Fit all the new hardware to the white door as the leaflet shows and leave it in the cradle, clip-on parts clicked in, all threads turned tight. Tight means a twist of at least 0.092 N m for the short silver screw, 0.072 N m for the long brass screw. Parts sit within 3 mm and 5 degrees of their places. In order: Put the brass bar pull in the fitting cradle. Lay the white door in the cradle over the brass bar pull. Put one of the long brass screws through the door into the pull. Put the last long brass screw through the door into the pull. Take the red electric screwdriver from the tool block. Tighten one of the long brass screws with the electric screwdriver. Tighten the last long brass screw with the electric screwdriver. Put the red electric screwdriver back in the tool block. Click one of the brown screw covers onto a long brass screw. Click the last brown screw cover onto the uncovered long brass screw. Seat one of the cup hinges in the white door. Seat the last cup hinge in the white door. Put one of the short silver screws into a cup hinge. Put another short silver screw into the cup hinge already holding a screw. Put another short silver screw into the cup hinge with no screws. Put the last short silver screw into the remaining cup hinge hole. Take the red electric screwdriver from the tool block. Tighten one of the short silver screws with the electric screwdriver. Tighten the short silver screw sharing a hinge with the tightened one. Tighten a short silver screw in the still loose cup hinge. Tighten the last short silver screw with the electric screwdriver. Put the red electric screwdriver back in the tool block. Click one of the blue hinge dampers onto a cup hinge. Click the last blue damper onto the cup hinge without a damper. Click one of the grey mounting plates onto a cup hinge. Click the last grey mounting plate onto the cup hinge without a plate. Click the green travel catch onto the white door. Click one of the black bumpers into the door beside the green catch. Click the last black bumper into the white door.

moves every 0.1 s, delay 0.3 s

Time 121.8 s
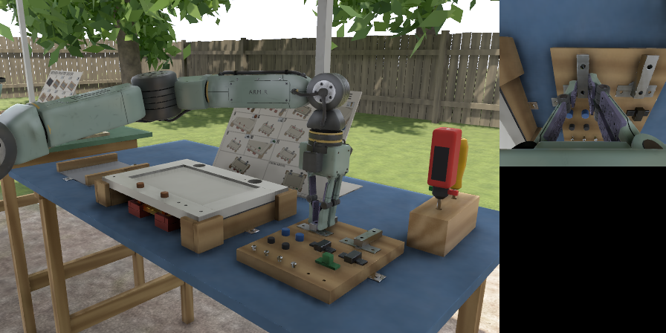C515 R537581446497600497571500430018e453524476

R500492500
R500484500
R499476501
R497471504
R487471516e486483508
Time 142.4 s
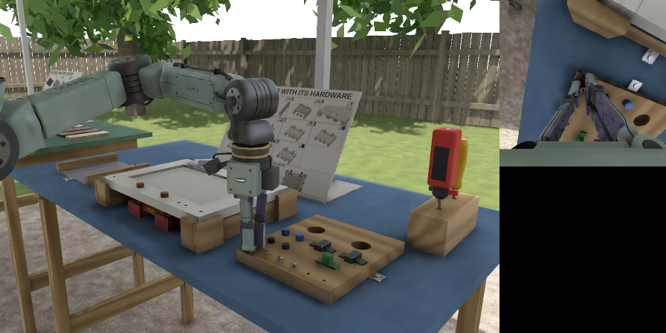C515 R503581422500600500539500592008e438516485

R492467522e479484507
R486475535e470491513
R483488545e463500518
R481497551e459505519
R481499551e460506516
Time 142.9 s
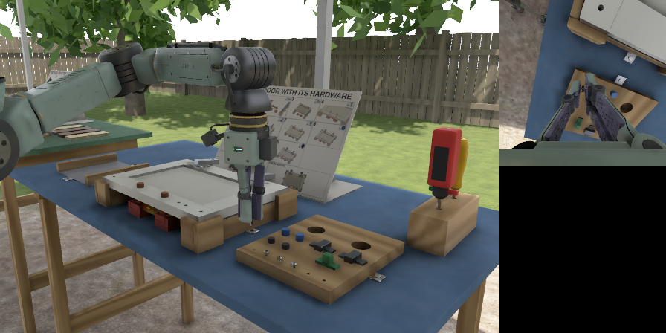C515 R500567428501600500539500592008e429510488

R481498550e461505513
R480498551e462506511
R480499550e464507509
R481499551e466508507
R481499550e469506504
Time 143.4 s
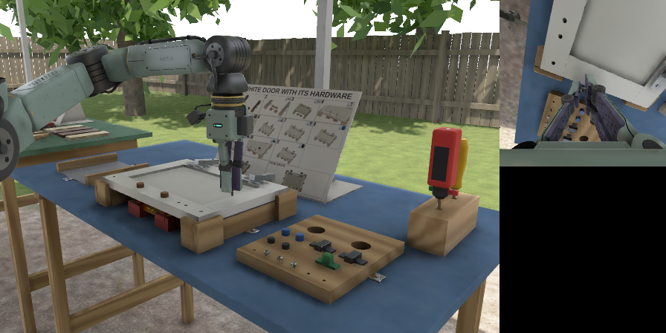C515 R490564456500600500539500592008e407513497

R481499550e470506503
R480498551e472506502
R481498551e476505501
R481498550e480504500
R480499551e482502499
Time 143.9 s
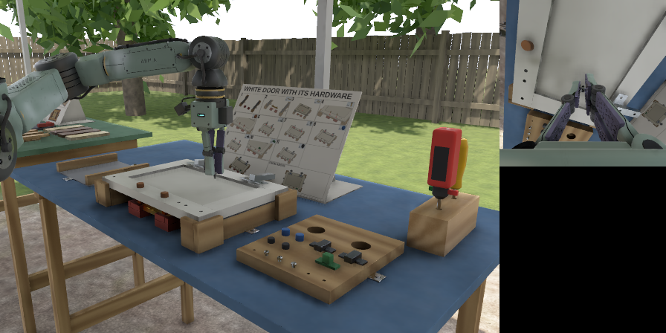C515 R479564484500600500539500592008e389517499

R480499551e484503499
R481498550e488502499
R482498549e493503500
R482499548e495502500
R486505538e496503500
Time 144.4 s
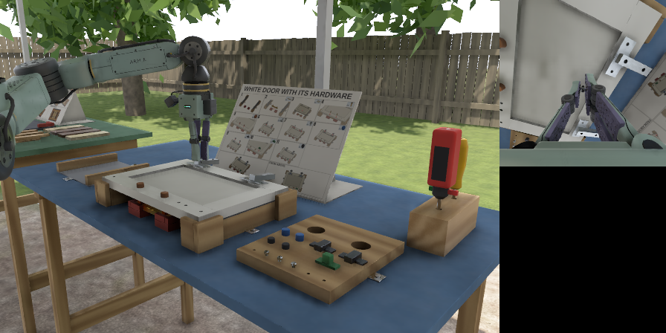C515 R468563512500600500539500592008e380519499

R491513523
R496514510
R499507503
R500501500500499500500
hold
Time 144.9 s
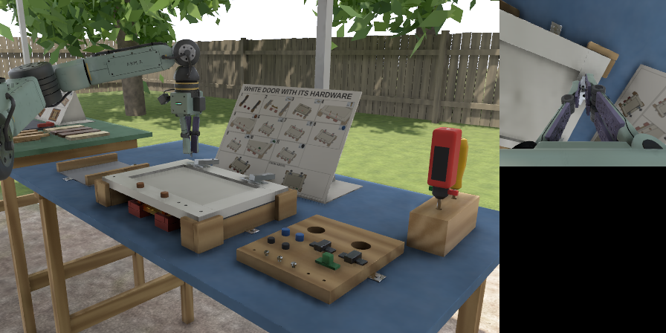C515 R460566531500600500539500592008e377522499

R501500500
hold
hold
hold
hold
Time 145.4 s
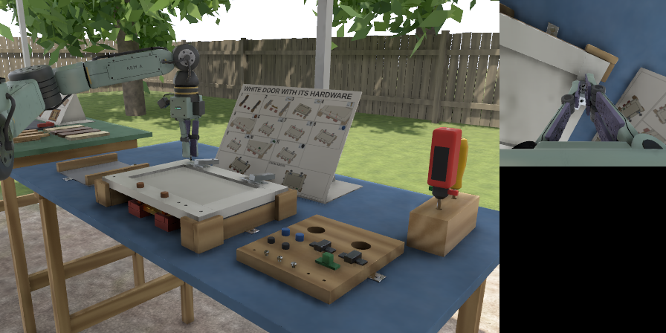C515 R460567531500600500538500593008e377523499

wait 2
R500501500
R500503500500501500500
R500504500
R500504501
R500504501
R500504500
R500504499
